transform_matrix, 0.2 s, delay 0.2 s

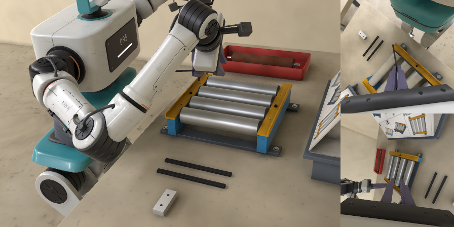R 453 -95 301, 0 71 -71, 0 -71 -71, 22. L 335 97 184, -1 -31 -95, -68 69 -23, 4. Base. Camera 677 -1054 755, -31 80 -51, 95 32 -8
right matrix: 1.000 0.004 0.000 0.453 0.003 -0.709 0.705 -0.095 0.003 -0.705 -0.709 0.301; gripper: 0.022
left matrix: -0.730 -0.683 -0.005 0.335 -0.647 0.694 -0.314 0.097 0.219 -0.226 -0.949 0.184; gripper: 0.004
base: 0.000 0.000 0.000

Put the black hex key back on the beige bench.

right matrix: 1.000 0.004 0.000 0.453 0.003 -0.708 0.706 -0.095 0.003 -0.706 -0.708 0.301
left matrix: -0.101 -0.995 -0.008 0.356 -0.891 0.094 -0.443 0.071 0.442 -0.038 -0.896 0.199; gripper: 0.000
